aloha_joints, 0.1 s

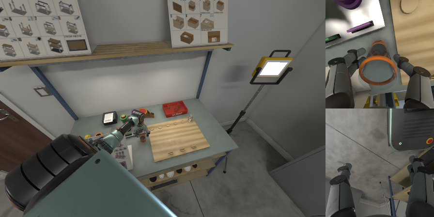R joints -25 3 45 1 -12 -87, 74 -277 641, 14 -4 -99, 5 100 -4, 126, tips 0 -75 146, 12 74 147, -12 74 147. L joints 6 33 75 33 -84 114, 433 474 922, 0 0 -100, 53 -85 0, 63, tips 0 41 145, 12 -39 146, -12 -39 147. Torso joints 933. Base. Head 35 43. Camera 119 49 1699, 60 42 -69, 57 -82 0
[0.104, 0.577, 1.310, 0.575, -1.458, 1.985, 0.50, 0.000, 0.041, 0.145, 0.012, -0.039, 0.146, -0.012, -0.039, 0.147, -0.437, 0.053, 0.784, 0.014, -0.207, -1.515, 1.00, 0.000, -0.075, 0.146, 0.012, 0.074, 0.147, -0.012, 0.074, 0.147, 0.933, 0.000, 0.000, 0.000, 0.612, 0.755]

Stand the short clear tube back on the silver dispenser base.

[0.103, 0.577, 1.312, 0.575, -1.458, 1.986, 0.41, 0.000, 0.033, 0.145, 0.012, -0.031, 0.146, -0.012, -0.031, 0.147, -0.437, 0.053, 0.784, 0.014, -0.207, -1.515, 1.00, 0.000, -0.075, 0.146, 0.012, 0.074, 0.147, -0.012, 0.074, 0.147, 0.933, 0.000, 0.000, 0.000, 0.610, 0.755]
